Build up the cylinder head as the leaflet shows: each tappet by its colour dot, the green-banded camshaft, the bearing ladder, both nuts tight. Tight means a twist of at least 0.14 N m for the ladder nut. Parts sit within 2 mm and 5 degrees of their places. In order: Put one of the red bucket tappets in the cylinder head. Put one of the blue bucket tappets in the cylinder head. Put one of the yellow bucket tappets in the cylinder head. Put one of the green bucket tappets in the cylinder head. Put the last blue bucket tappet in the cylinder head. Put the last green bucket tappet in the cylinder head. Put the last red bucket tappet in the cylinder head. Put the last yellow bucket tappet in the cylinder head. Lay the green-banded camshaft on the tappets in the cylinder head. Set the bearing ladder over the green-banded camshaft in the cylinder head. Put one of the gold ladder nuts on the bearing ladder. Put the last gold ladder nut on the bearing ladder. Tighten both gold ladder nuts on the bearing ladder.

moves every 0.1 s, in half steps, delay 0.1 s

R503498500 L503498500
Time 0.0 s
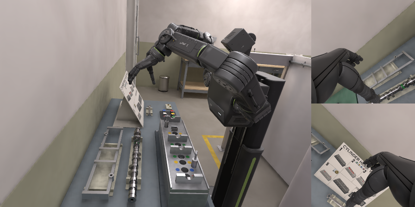C523 R505546531500600500400500491080t513490603i518589604m503590605r489590602l476588586e589515577 L490554435500600500600500509081t513510603i518411604m503410605r489410602l476412586e559524378

hold
Ri501500500r500491501l500498501
Rm501500500r500464495l502480506 L503500497
R503498497i502500500m502500500r502446473l505455497 L503500497
Rr502455456l506448474
Rl504466460
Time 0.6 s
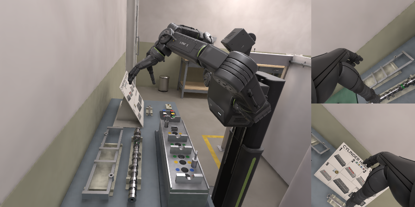C523 R505546531500600500400501491080t513490603i519589604m504590605r489555597l478567591e589515577 L490554435500600500600500509081t513510603i518411604m503410605r489410602l476412586e559525378

Rr501496480l502488467
Rl500499487
Rr500500496l500500496
R503496500r500501496l500500498 L503496500
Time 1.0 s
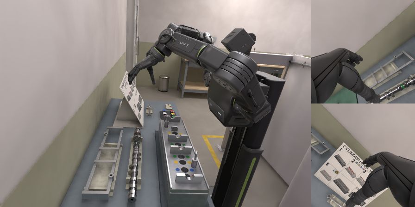C523 R505546531500600500400500491080t513489603i520589604m505590605r492533559l482532552e589515577 L490554435500600500600500509081t513510603i518411604m503410605r489410602l476412586e559525378

R503488500e497488500 L503488500e499490501
R503476500e497476500 L503476500e499478501
R503464497e497462500 L503462497e500464500
R503452497e499454499 L503452497e500454500
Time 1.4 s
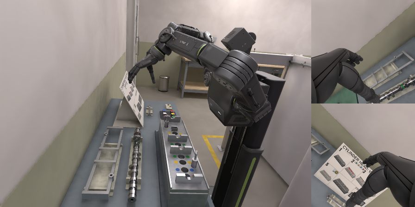C523 R505544531501600500400501491080t513489603i520589604m505590605r492534555l482532550e589513577 L490552436500600500600500509081t513510603i518411604m503410605r489410602l476412586e559523378

R503440497e497446497 L503440497e500448503
R504436499e499444496 L501436499e498446504
R503440500e497444497 L503438500e497448503
R503442500e497444497 L503440500e499446501
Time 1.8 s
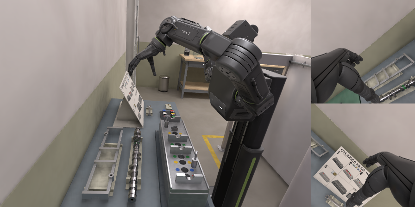C523 R505535531500600500400500491080t513489603i520589604m505590605r492534555l482532550e589505577 L490543435500600500600500509081t513510603i518411604m503410605r489410602l476412586e559514378

R501444499e497444497 L504444499e499446501
R503446497e497446500 L503446497e500448500
R504446499e497448500 L503448497e500448500
R504448499e497448500 L501450499e499450501
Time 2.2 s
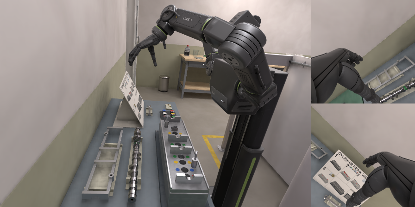C523 R505526531500600500400500491080t513489603i520589604m505590605r492534555l482532550e589496577 L490533436500600500600500509081t513510603i518411604m503410605r489410602l476412586e559505378

R503446500e499448499 L503448500e499448501
R501448499e499448499 L503448500e499450501
R503448497e499448499 L504446499e499450501
R503450497e497448500 L503448497e497452500
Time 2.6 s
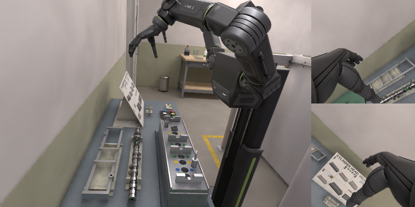C523 R505517531500600500400500491080t513489603i520589604m505590605r492534555l482532550e589487577 L490525436500600500600500509081t513510603i518411604m503410605r489410602l476412586e559496378

R504446499e497446500 L503446497e497448500
R504446499e497446500 L503448497e497446500
R503446500e499444499 L503446500e499446501
R503444500e499446499 L503444500e499446501
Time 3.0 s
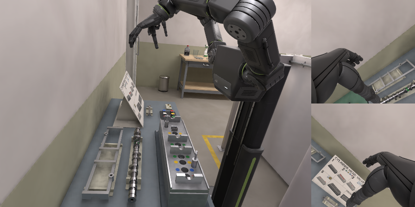C523 R505508531500600500400500491080t513489603i520589604m505590605r492534555l482532550e589478577 L490516435500600500600500509081t513510603i518411604m503410605r489410602l476412586e559487378

R503444500e499446499 L503444500e499448501
R503446497e497446500 L503446497e499448501
R503452497e497448500 L503452497e499450499
R503458497e497450503 L503460497e497452497
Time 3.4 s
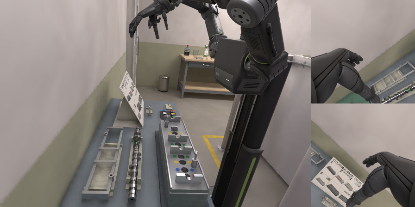C523 R505499531500600500400500491080t513489603i520589604m505590605r492534555l482532550e589469577 L490506436500600500600500509081t513510603i518411604m503410605r489410602l476412586e559478378

R504470499e499462501 L504470499e499464499
R504482499e499478501
L503492500
hold
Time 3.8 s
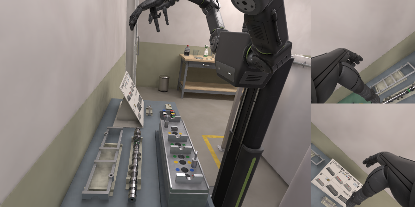C523 R505493531501600500400501491080t513489603i520589604m505590605r492534555l482532550e589462577 L490501435500600500600500509081t513510603i518411604m503410605r489410602l476412586e559471378

hold
hold
hold
B499503501
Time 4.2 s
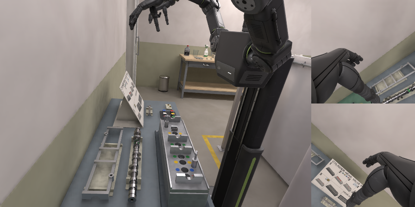C523 R505493531501600500400501491080t513489603i520589604m505590605r492534555l482532550e589462577 L490501436500600500600500509081t513510603i518411604m503410605r489410602l476412586e559471378

B496512503
B491526506
B487539509
B484549511
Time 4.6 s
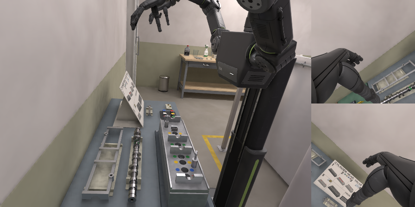C523 R507494525501600499401501489080t513489603i520589604m505590605r492534555l482532550e590462572 L492501429501600499599500511081t513510603i518411604m503410605r489410602l476412586e562471372

B482554513
B481555513
B483551512
B486543510
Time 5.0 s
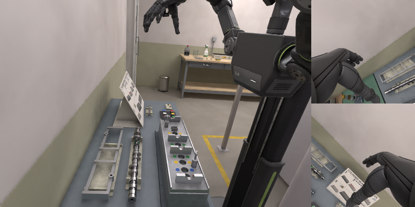C523 R517492494500600501401500486080t513489603i520589604m505590605r492534555l482532550e596461549 L506501398500600501599500514081t513510603i518411604m503410605r489410602l476412586e575471348

B489531508
B494517504
hold
hold
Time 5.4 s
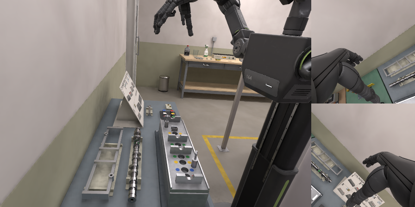C523 R521493482500600501401500484080t513489603i520589604m505590605r492534555l482532550e600462536 L512501386500600500599500516081t513510603i518411604m503410605r489410602l476412586e584471335

hold
hold
hold
hold
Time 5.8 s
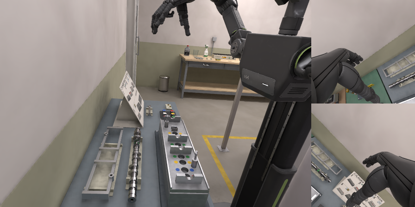C523 R519493485501600500401501484080t513489603i520589604m505590605r492534555l482532550e600462536 L510501389500600500599500516081t513510603i518411604m503410605r489410602l476412586e584471335

hold
hold
hold
R504530513500504500500t500503501i500495501m500497500 L509524486500508500500e517504480
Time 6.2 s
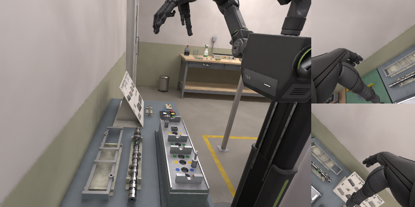C523 R520493483500600500401500484080t513489603i520589604m505590605r492534555l482532550e601462536 L511501387500600500599500516081t513510603i518411604m503410605r489410602l476412586e584471335

R506562522500508500500t500508501i500489501m500492500 L523550466500516500500
R511600530500512500500t500511501i500486501m500488500 L540582440500526500500
R514624536500514500500t500512500i500488500m500488500 L549602423500534500500
R514638542500516500500t500511500i500489500m500488500 L551616416500538500500
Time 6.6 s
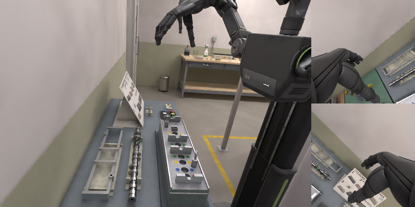C523 R521504488500600500401500489067t513498605i520577606m505580605r492534555l482532550e601465539 L515510382500600500600500506081t513510603i518411604m503410605r489410602l476412586e588474328

R512646546500518500500t500512500i500489500m500488500 L552622415501540499500
R512648549500518500500t500513500i500490500m500488500 L552624417501540499500
R512648549500518500500t500506500i500495500m500495500 L550622419501540499500e582590433
R515646549501518501500t500504500i500497500m500495500e490550525 L552620417500540500500e586582446
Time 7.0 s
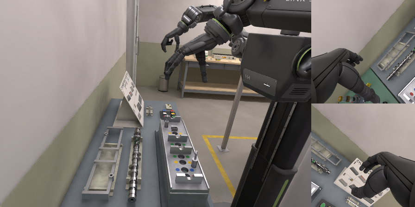C523 R522530496500600499400500499040t513512605i520564606m505566605r492534555l482532550e602475546 L523531367500600500598500482081t513510603i518411604m503410605r489410602l476412586e599491312

R515646549503518500500t500503500m500497500e486552523 L552620417500540500500e585576457
R515646549503518500500t500510499i500494499m500494499r500500499l500501499e481558523 L553622416500540500500e582572468
R513648550501518499500t500501500i500499500m500498500r500499500l500501500e476570524 L552622417499540499500
R512648552500518500500t500508499i500496499m500495499r500500499e478578523 L550620419499538499500
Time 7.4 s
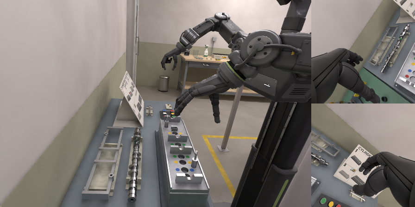C523 R524555504500600500400500509029t513519604i520560605m505561605r492534555l482533550e601484551 L531552353500600500591500459081t513510603i518411604m503410605r489410602l476412586e614504303

R510650553501520501500t500497500i500502500m500501500r500500501e476586522 L547614421500538500500
R512650554501520501500i500502500e482592519 L541596435500532500500
R513650553503520500500e481598515 L532572449499524501500
R513648553503518500500e490604512 L520542471
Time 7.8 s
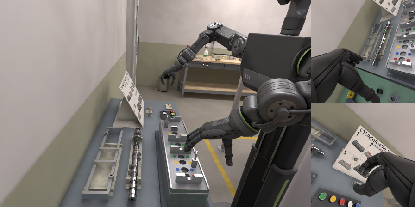C523 R526580512500600499402500520031t513518604i520561605m505561605r492534556l482533550e597498555 L538571340500600501581500441081t513510603i518411604m503410605r489410602l476412586e624513301

R512648554503518500500e492604510
R512650554501518501500
R512650554500520500500
R512648554501520501500
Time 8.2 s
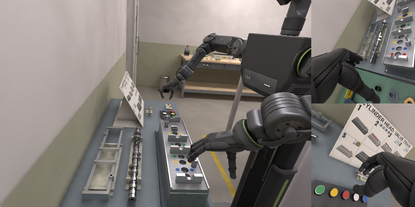C523 R527606521500600499405500530032t513517604i520562605m505562605r492534556l482533550e595515556 L540574337500600500579500438081t513510603i518411604m503410605r489410602l476412586e626514301

R512642552503518500500
R512618543503516500500
R511590533503512500500
R506552522
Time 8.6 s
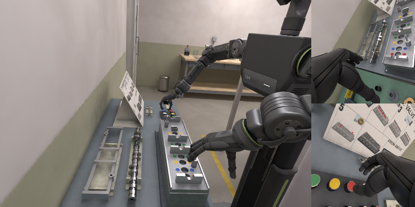C523 R529628528500600499408501539032t513517604i520562605m505562605r492534556l482533550e597534554 L540574337500600500579500438081t513510603i518411604m503410605r489410602l476412586e626514301

R504524513
hold
hold
hold
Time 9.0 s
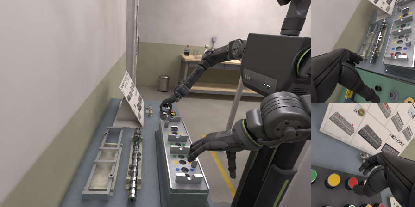C523 R530633530500600500409500541032t513517604i520562605m505562605r492534556l482533550e598539553 L540574337500600500579500438081t513510603i518411604m503410605r489410602l476412586e626514301

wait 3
L504498499500502500500
R503498500
hold
hold
R501498501
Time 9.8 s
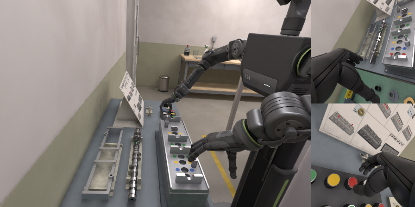C523 R530633530500600500409500541032t513517604i520562605m505562605r492534556l482533550e598539553 L540574337500600500578500437081t513510603i518411604m503410605r489410602l476412586e626514301

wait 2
R503520500
R506542500
R504554499
R503548500
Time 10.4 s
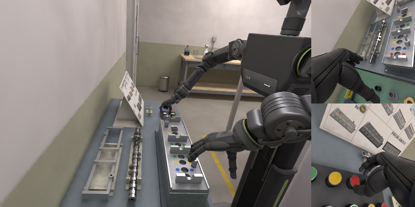C523 R530637531500600500409500541032t513517604i520562605m505562605r492534556l482533550e598541552 L540574337500600500578500437081t513510603i518411604m503410605r489410602l476412586e626514301

R503530500
R503514500
hold
R503500500
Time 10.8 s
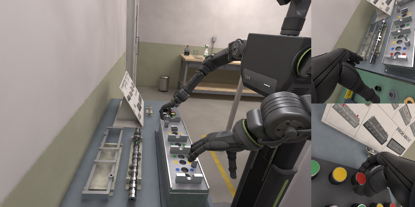C523 R530642530500600500409500541032t513517604i520562605m505562605r492534556l482533550e599547550 L540574337500600500578500437081t513510603i518411604m503410605r489410602l476412586e626514301

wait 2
Rt500505500i500496500m500496500
R501498499
Ri500495500m500496500
R501496499t500504500i500495500m500496500
R501480499t500499500i500495500m500496500
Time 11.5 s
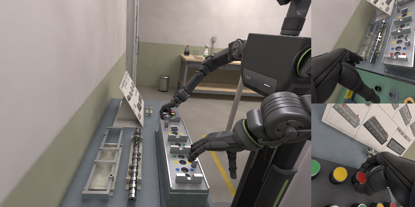C523 R530642530500600500409500541025t513520604i520558605m505558605r492534556l482533550e599547550 L540574337500600500578500437081t513510603i518411604m503410605r489410602l476412586e626514301

R503458497i500501500m500495500
R503424492500498500500t500504499i500499499m500500499r500500499
R502398479500492500500t501509498i500498499m500500499r500500498l501500498
R505384449500478500500r500500497
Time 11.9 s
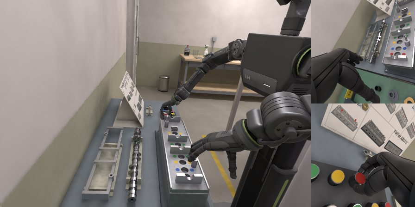C523 R530636530500600500409500541024t513519604i520557605m505555605r492534556l482533550e598542552 L540574337500600500578500437081t513510603i518411604m503410605r489410602l476412586e626514301

R509382418500466500500t500504500m500499500
R512384397500458500500t500501500i500498500r500500498l500500498
R511386387500454500500t499499502i500497501m500497501r500500502l500499502
R511394382499452499500t499501501m500497501
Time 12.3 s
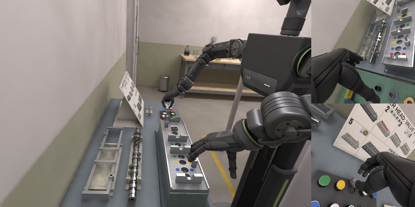C523 R531617518500600500403499526015t513526603i520554605m505555604r492534553l482533548e596528556 L540574337500600500578500437081t513510603i518411604m503410605r489410602l476412586e626514301

R510416396499458499500i500496501m500496501
R507450431t500504500i500494500m500495500
Rt500504500i500494500m500495500
R503494492499496501500t500504500i500493499m500494499
